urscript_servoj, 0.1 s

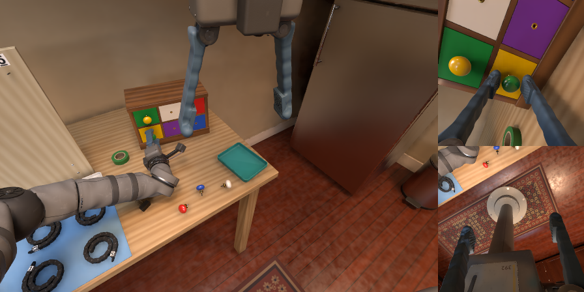R joints 127 33 -81 114 -94 127 -139, 327 -94 1255, 0 0 -100, 5 -100 0, 124. L joints 67 16 -108 74 7 -86 -113, 759 98 871, 98 14 -12, -8 -26 -96, 35. Camera 100 -18 1430, 70 -16 -70, -22 -98 0
servoj([2.2228, 0.5752, -1.4120, 1.9946, -1.6339, 2.2191, -2.4346]) # right
rq_move(0) # right
servoj([1.1738, 0.2744, -1.8926, 1.2845, 0.1229, -1.5091, -1.9652]) # left
rq_move(183) # left

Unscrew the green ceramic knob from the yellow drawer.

servoj([1.2536, 0.2412, -2.0292, 1.2859, 0.2334, -1.5466, -2.3274]) # left
